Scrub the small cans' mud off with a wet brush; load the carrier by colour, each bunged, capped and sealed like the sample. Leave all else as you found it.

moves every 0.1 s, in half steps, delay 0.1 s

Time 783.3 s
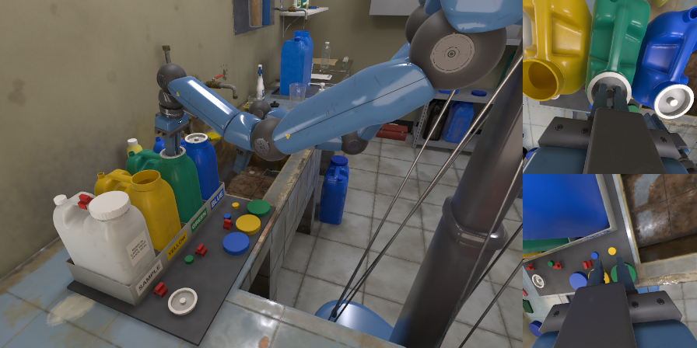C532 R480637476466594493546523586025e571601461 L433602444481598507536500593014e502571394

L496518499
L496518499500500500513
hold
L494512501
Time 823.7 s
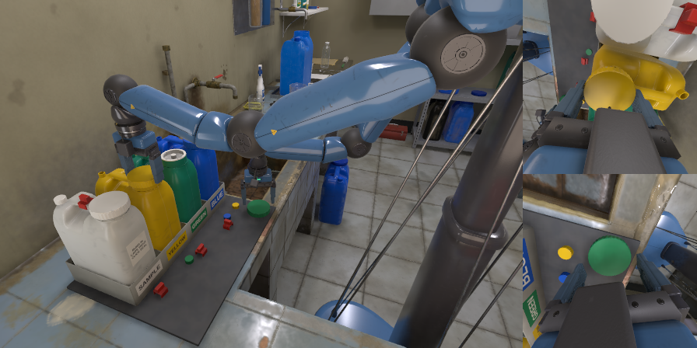C532 R498664464500600500600500507094e572602456 L422603413500600500411500545085e490562381

L490508503501614498500
L490508503500612497500
L490508500500612497500
L490508500500612497500
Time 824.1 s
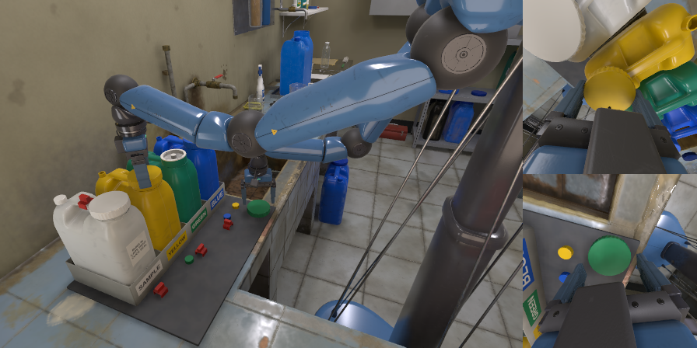C532 R498664464500600500600500507094e572602456 L422603413500600500476500597085e490562381

L490508500500612497500
L490508500500612497500
L490508500500612497500
L490508500500612497500
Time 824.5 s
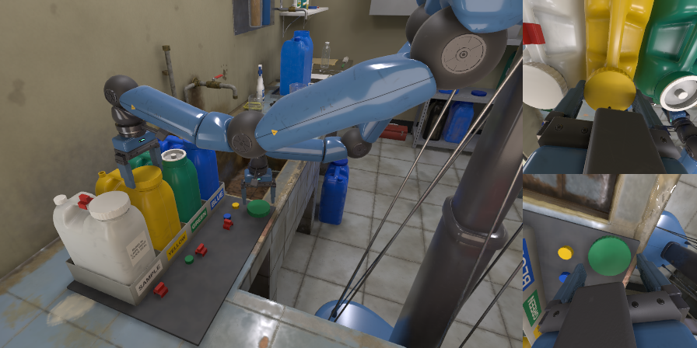C532 R498664464500600500600500507094e572602456 L422603413500600500557500582085e490562381

L490508500498612499500
L492508501498612499500
L489508502498614499500
L489508502498614499500
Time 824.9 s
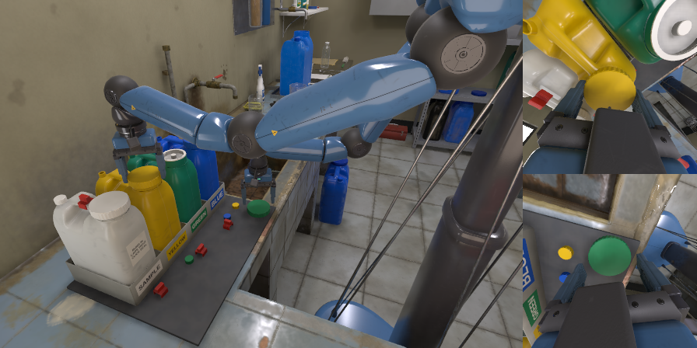C532 R498664464500600500600500507094e572602456 L422603413500600500599500511085e490563381

L490508500498612499500
L490508500498612499500
L489508502498612499500
L492508501500614500500
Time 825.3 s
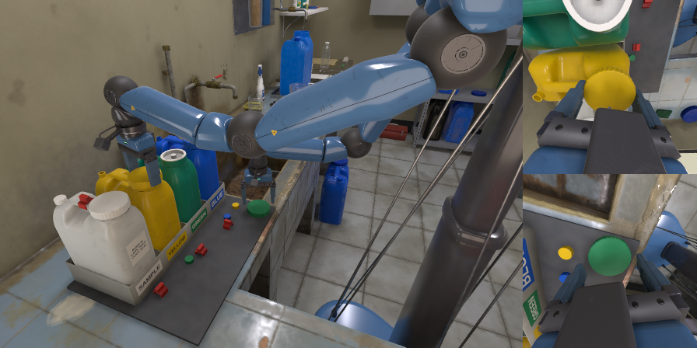C532 R498664464500600500600500507094e572602456 L422604413500600500573500432085e490562381

L492508501500610500500
L489508502498598499500
L489508502498580499500
L492508501500546500500
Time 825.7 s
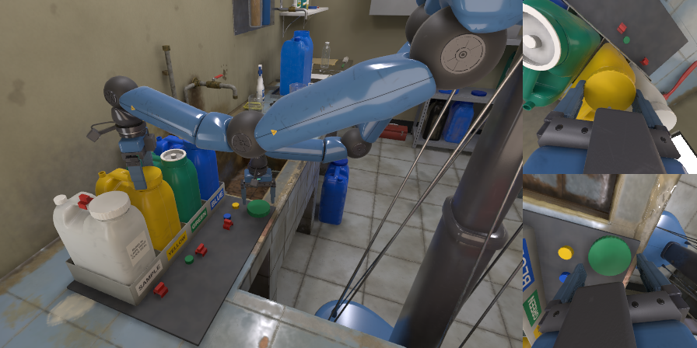C532 R498664464500600500600500507094e572602456 L422604413500600500505500400085e490562381

L490506500500516500510
hold
hold
hold
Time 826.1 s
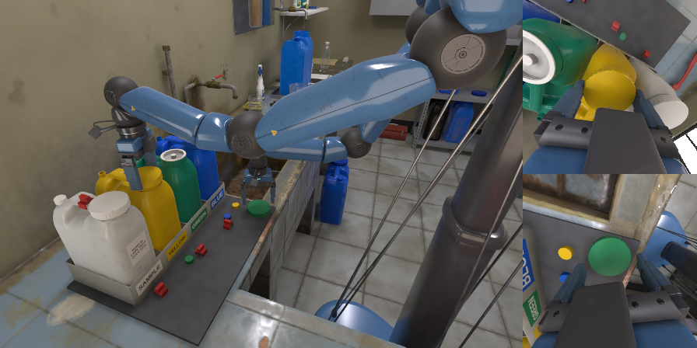C532 R498664464500600500600500507094e572602456 L422604413500600500491500400094e490563381

hold
L490506503
hold
hold
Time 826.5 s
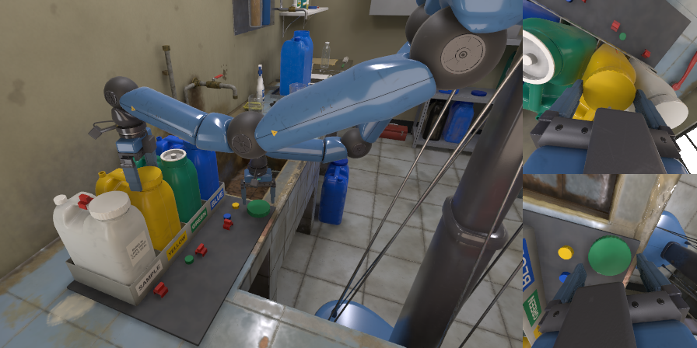C532 R498664464500600500600500507094e572602456 L422604413500600500491500400094e490563381

hold
hold
L492504501
L494502501
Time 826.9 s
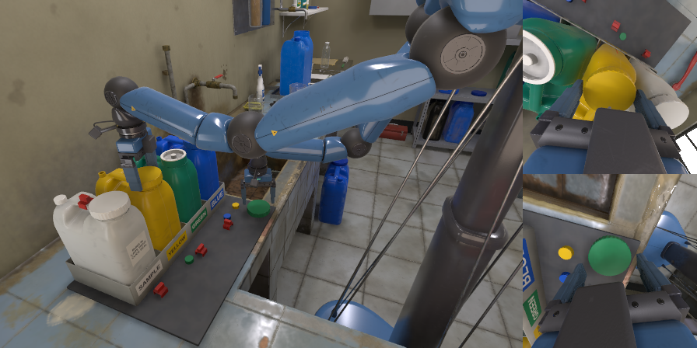C532 R498664464500600500600500507094e572602456 L422604413500600500491500400094e490563381

hold
hold
hold
L489504502498468499500
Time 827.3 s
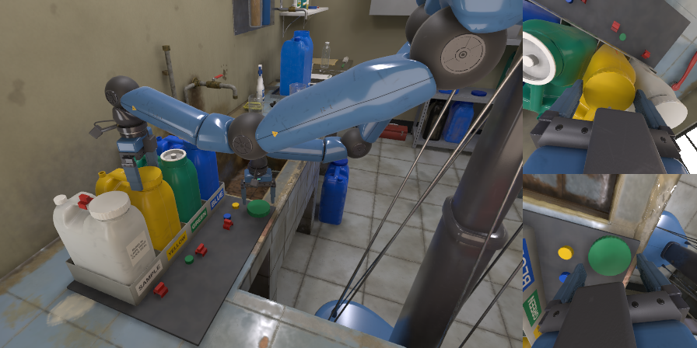C532 R498664464500600500600500507094e572602456 L423604413500600500491500400094e491563381

L486504502498434499500
L486506502500412500500
L489506502500398500500
L492506501500392500500
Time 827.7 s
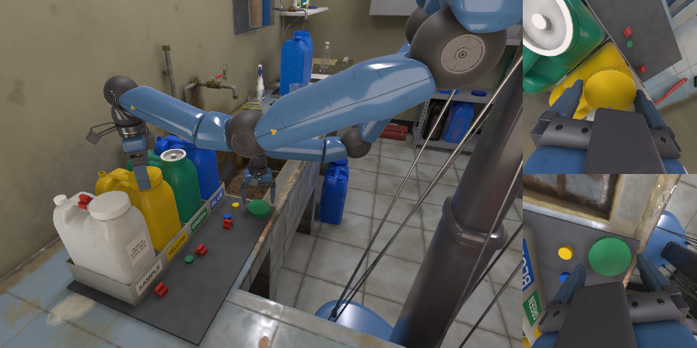C532 R498664464500600500600500507094e572602456 L422604413500600500543500410094e490562381

L492506501500392500500
L492506501498390499500
L490504500498390499500
L489504502500392500500
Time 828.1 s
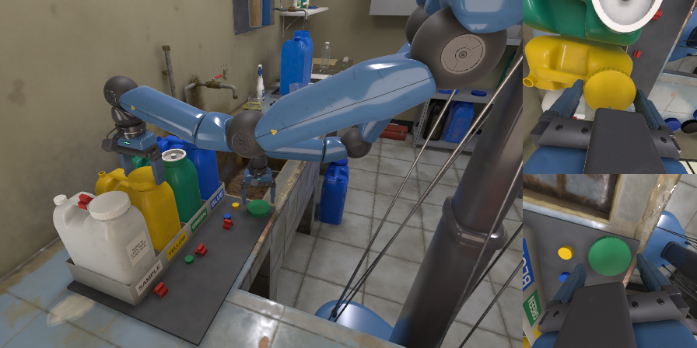C532 R498664464500600500600500507094e572602456 L422604413500600500596500471094e490562381

L489506502500392500500
L492506501500392500500
L492506501498392499500
L492506501498390499500
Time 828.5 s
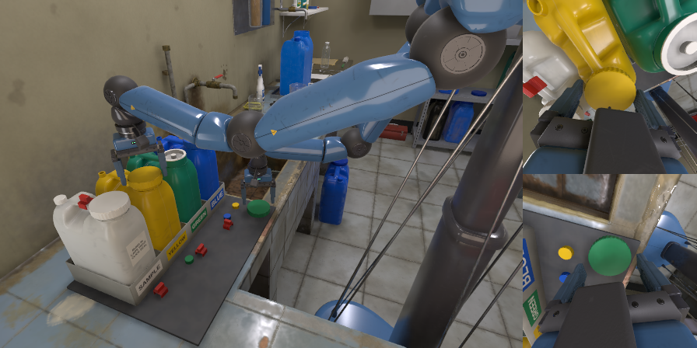C532 R498664464500600500600500507094e572602456 L422604413500600500586500551094e490562381

L489504502500390500500
L489506502500392500500
L490506500500392500500
L492506501500390500500
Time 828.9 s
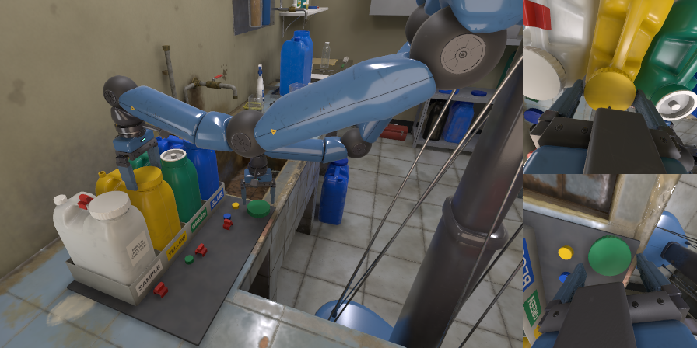C532 R498664464500600500600500507094e572602456 L422604413500600500520500598094e490562381

L492506501498390499500
L490504503498392499500
L490504503500392500500
L489506502500392500500
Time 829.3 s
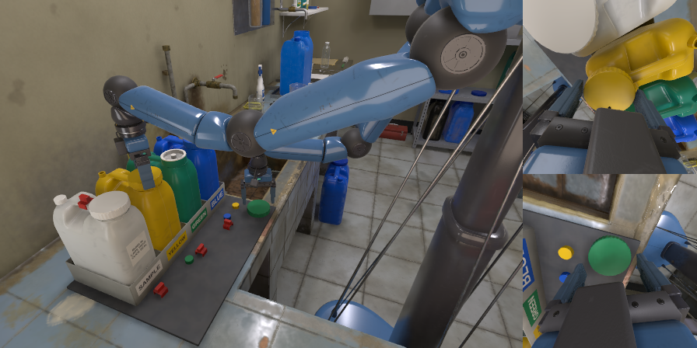C532 R498664464500600500600500507094e572602456 L422604413500600500441500580094e490562381

L490506500500394500500
L490504500500406500500
L492506501498424499500
L490506503498454499500
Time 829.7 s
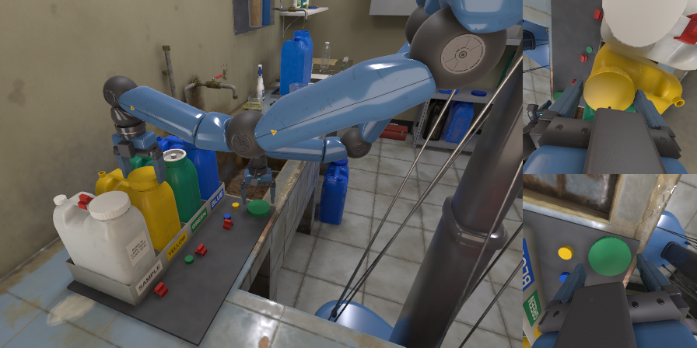C532 R498664464500600500600500507094e572602456 L422604413500600500402500518094e490562381

L490506503500484500460
L489504502500500500460
L490506500500502500460
L489506502500500500460
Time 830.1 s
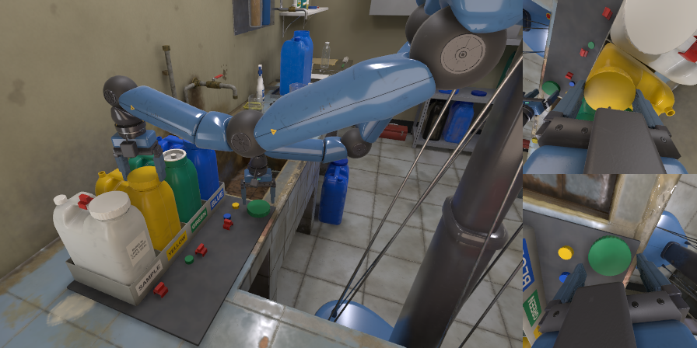C532 R498664464500600500600500507094e572602456 L422604413500600500400500505086e490562381

L489506502500500500490
L489506502500500500490
L489506502500500500490
hold
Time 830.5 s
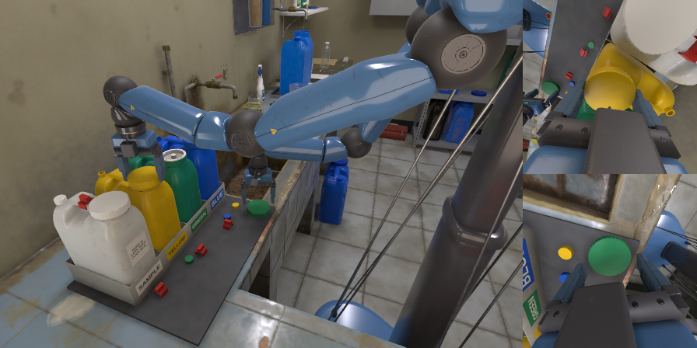C532 R498664464500600500600500507094e572602456 L422604413500600500400500505085e490562381

hold
hold
hold
L490506500500534500500
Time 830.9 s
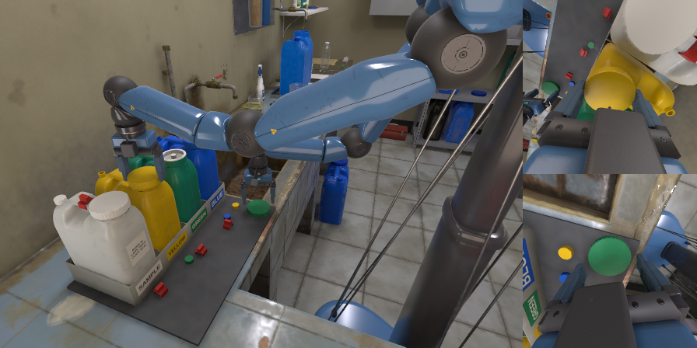C532 R498664464500600500600500507094e572602456 L422604413500600500400500505085e490562381

L490506500500568500500
L489506502500590500500
L489506502500602500500
L489506502500608500500
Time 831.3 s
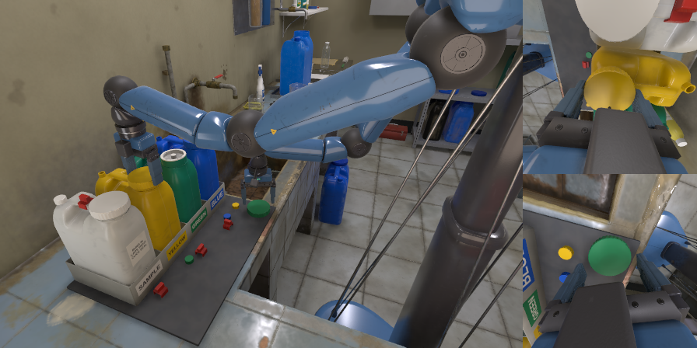C532 R498664464500600500600500507094e572602456 L422604413500600500417500555085e490562381

L489506502501610498500
L489506502501610498500
L492506501501608498500
L492506501501610498500
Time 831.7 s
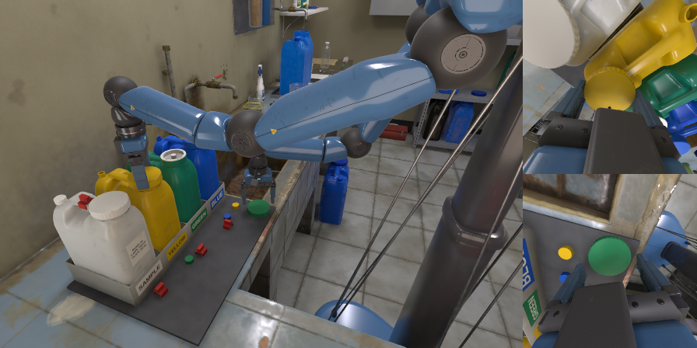C532 R498664464500600500600500507094e572602456 L422604413500600500485500599085e490562381

L490506503501610498500
L490506503501608498500
L490506503501608498500
L492506501501610498500
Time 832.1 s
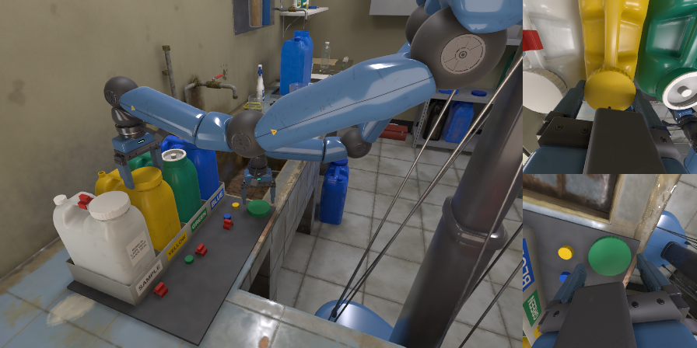C532 R498664464500600500600500507094e572602456 L422604413500600499562501578085e490562381

L492506501501610498500
L492506501501610498500
L490506503500610497500
L490506503500608497500
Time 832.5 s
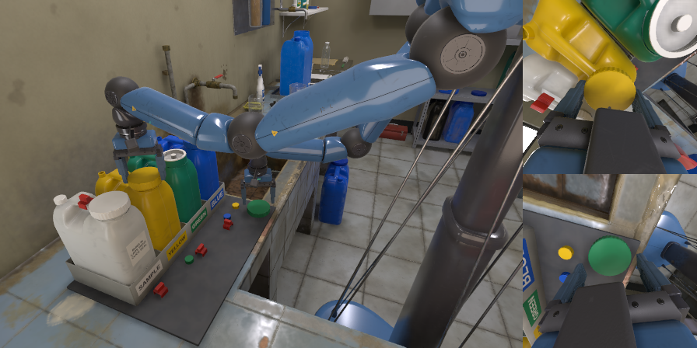C532 R498664464500600500600500507094e572602456 L422604413499600500600501506085e490563381

L492506501501608496500
L492506501501610496500
L492506501500608497500
L492506501500596497500
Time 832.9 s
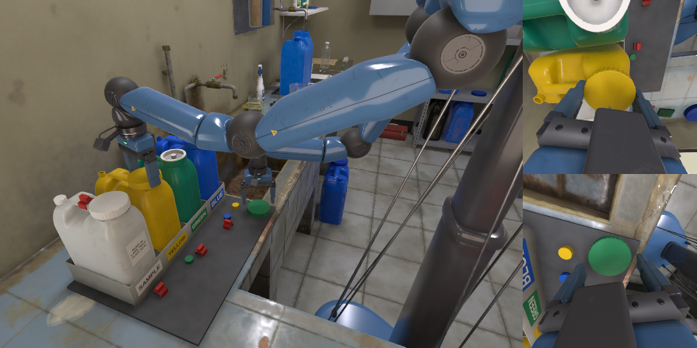C532 R498664464500600500600500507094e572602456 L422604413499600500572500431085e490562381

L492506501500580497500
L492506501500560497500
L492506501
hold
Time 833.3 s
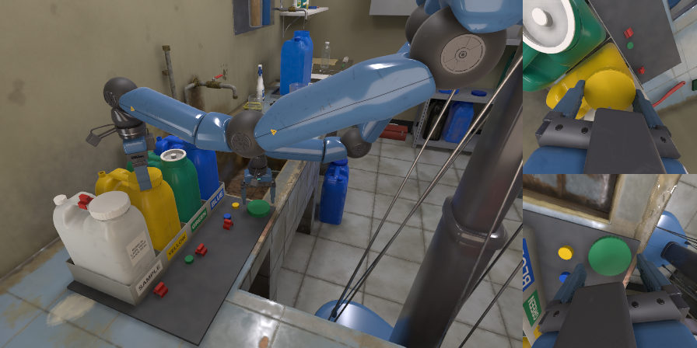C532 R498664464500600500600500507094e572602456 L422604413500600500536500407086e490562381

hold
L492506501500506500510
hold
hold
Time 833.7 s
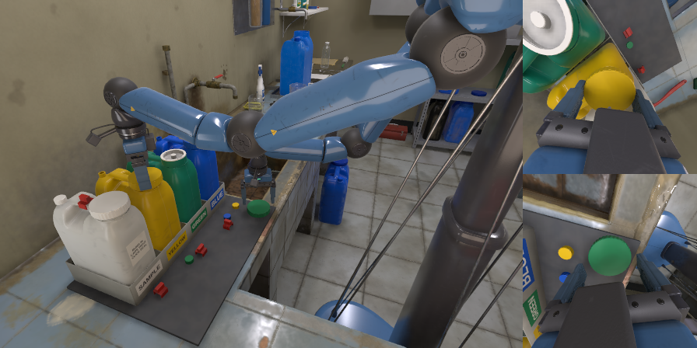C532 R498664464500600500600500507094e572602456 L422604413500600500535500406086e490562381

hold
L489504502
hold
hold
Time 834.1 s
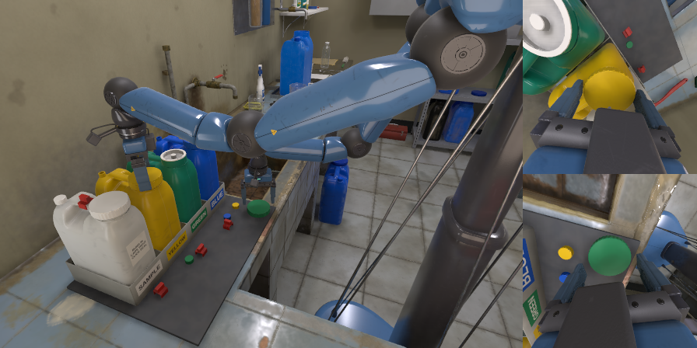C532 R498664464500600500600500507094e572602456 L422604413500600500533500406094e490562381

hold
R494518498 L492488501
R494532498498498499500 L492470501
R494540498 L490464500
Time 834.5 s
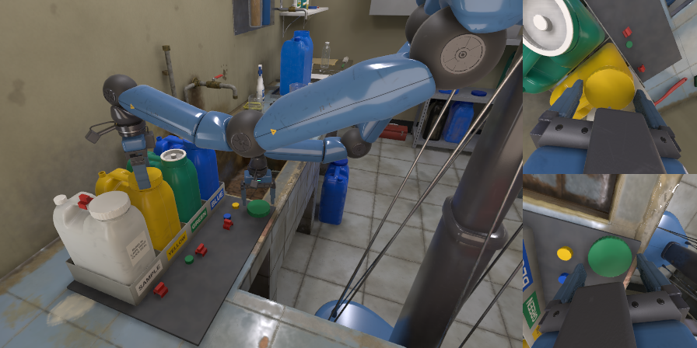C532 R497666464500600500600500507094e572602456 L422602413500600500533500406094e490562381

R493542500 L489468502
R494534501 L489482502
R496522499
hold
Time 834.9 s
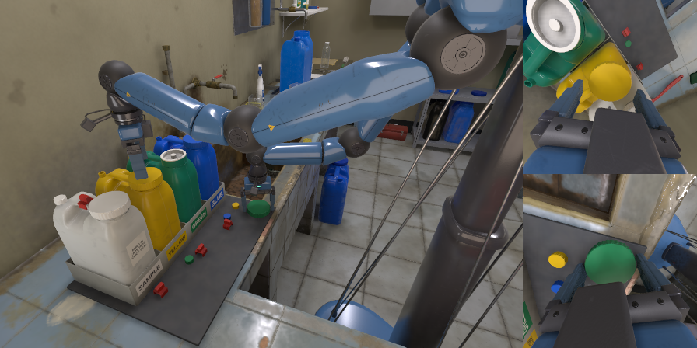C532 R497673464500600500600500508094e570601456 L422595413500600500533500406094e488560381

hold
R496506499500500500460
R494506501500500500460
R494506501500500500460
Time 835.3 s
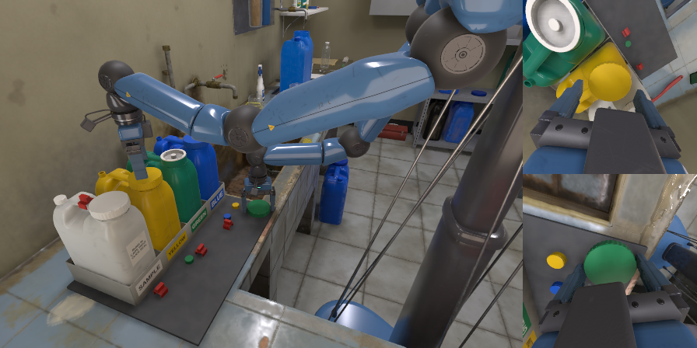C532 R497673464500600500600500508094e571601456 L422595413500600500533500406094e488560381

hold
hold
R494506498500500500490
R494504498500500500490
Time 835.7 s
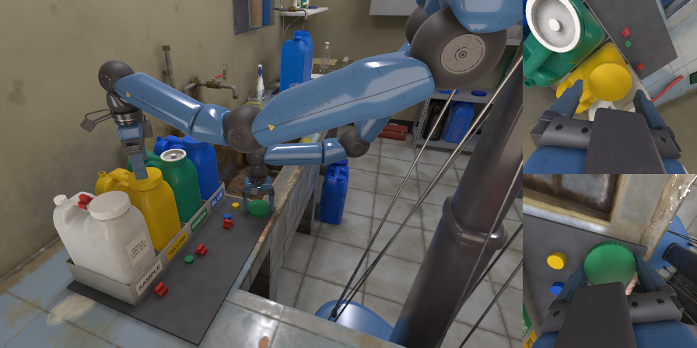C532 R497673464500600500600500508086e571601456 L422595413500600500533500406094e488559381

R496492499500500500490
R494480501
R494474501
R496476499
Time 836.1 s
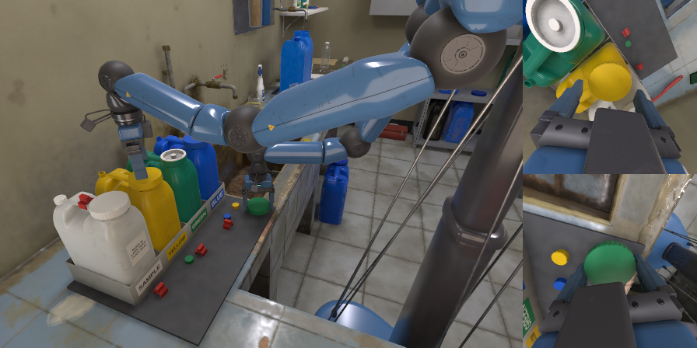C532 R497669464500600500600501508086e571602456 L422596413500600500533500406094e488559381

R496488499
hold
hold
hold
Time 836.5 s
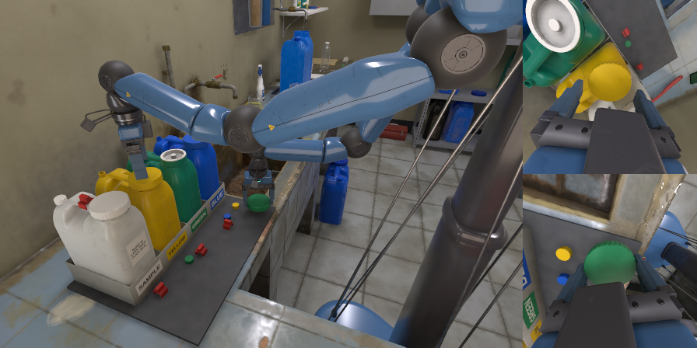C532 R498666464500600500600500508086e572602456 L422595413500600500533500406094e488559381

B504501496
B510504488
R493506500 L488506503 B517506479
B523507473
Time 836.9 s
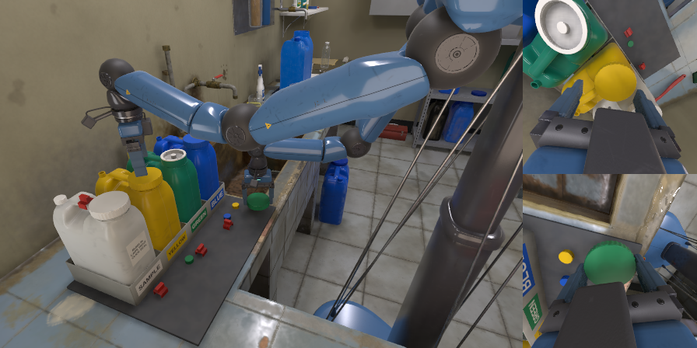C532 R497666467499600500600501506086e571602457 L420595417500600500531500405094e486560383

B527508469
B529509466
B529509466
B527509468
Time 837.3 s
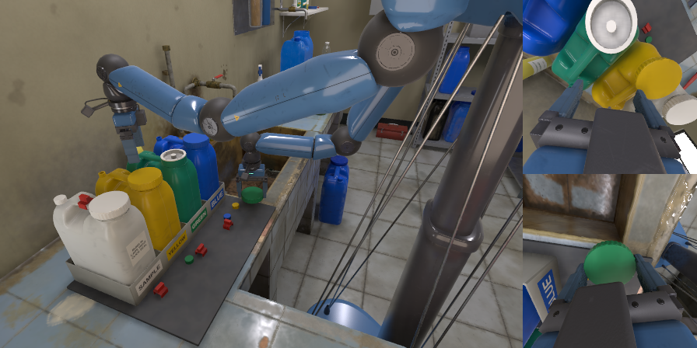C532 R491666478500600500600500496086e565602460 L409596437500600500521500402094e474559395

B522508472
B517506478
B511503487
B504501495
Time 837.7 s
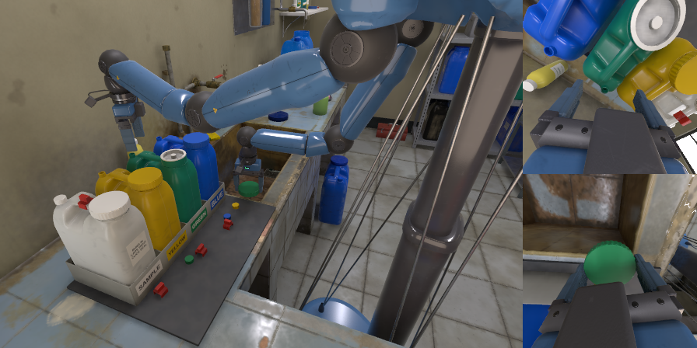C532 R488666487500600500599500488086e559602464 L403596452500600500513500401094e463559407

hold
hold
hold
hold
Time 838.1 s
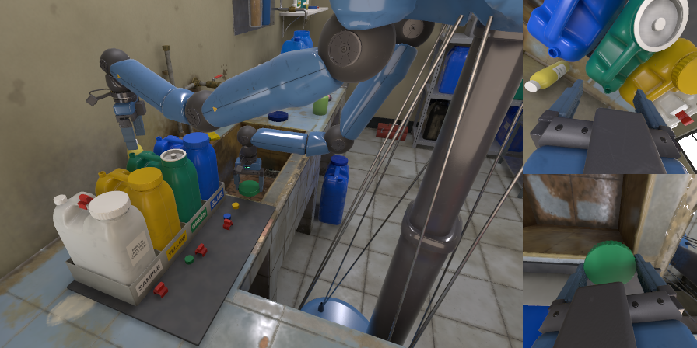C532 R488666488500600500599500488086e559602465 L404595453500600500513500401094e462559409

hold
hold
hold
hold
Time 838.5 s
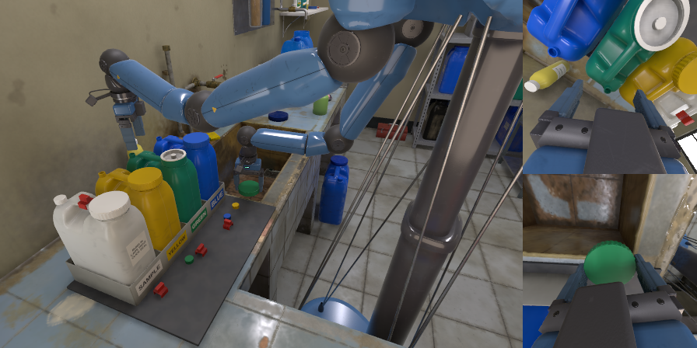C532 R488666488500600500599500488086e559602465 L403596453500600500513500401094e462559409

hold
R494494491499486502500 L477500491509494504500
R489484485499470502500 L454494479519486508500
R484470474498448503500 L430486457530474509500
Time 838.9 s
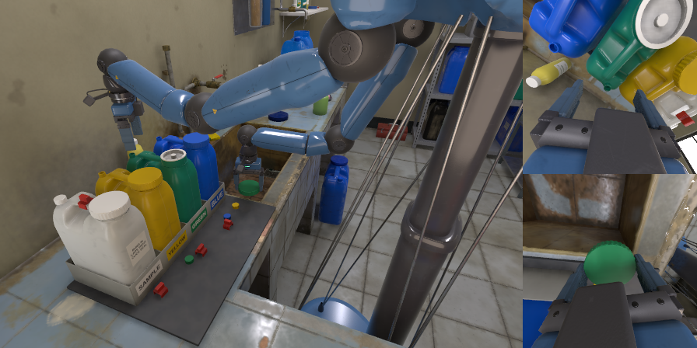C532 R488665487499600499600501495086e559602465 L401595452498600505516505401094e462560407

R480456466497428508500 L411474439540464506500
R479450460499416509500 L408468422542462503500
R478448459499412509500 L417464420540464499500
R478446459499410512500 L437472437530472497500
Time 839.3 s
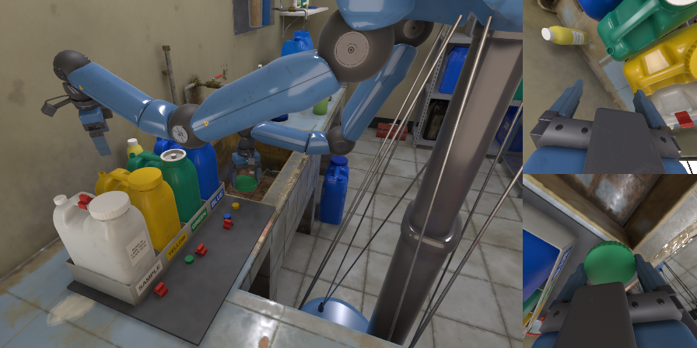C532 R484654479494600496587507549086e560602463 L385588437489594531540533415094e457562393

R478446462501410513500 L456482461518482498500
R478448462502410514500 L473494486508490499500
R477448464504412515500
R476448465506412516500
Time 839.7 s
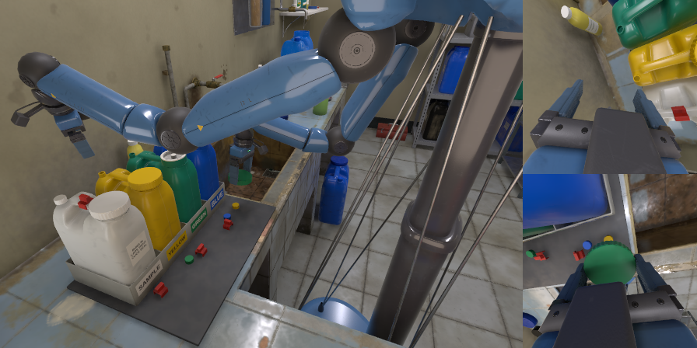C532 R481641470488599491535512593086e559602461 L379584429486590541551542425094e453561384

R474448464507412517500
R474448461509412519500
R474448461512412521500
R471450465515412521500 L489504502
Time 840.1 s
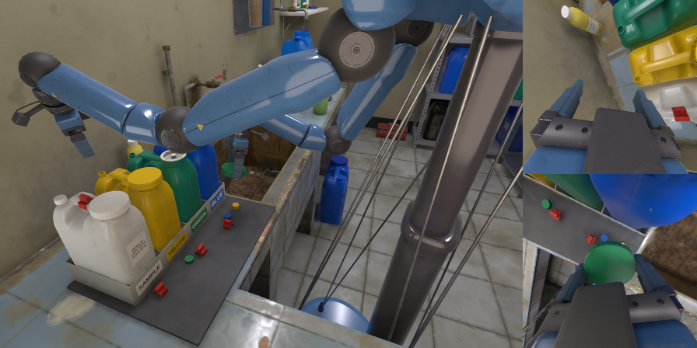C532 R476628462481597487468506594086e556601460 L379584429486590541551542425094e453561384

R469450468516414522500
R465450470518416523500
R461450469521416522500
R455452473525416523500
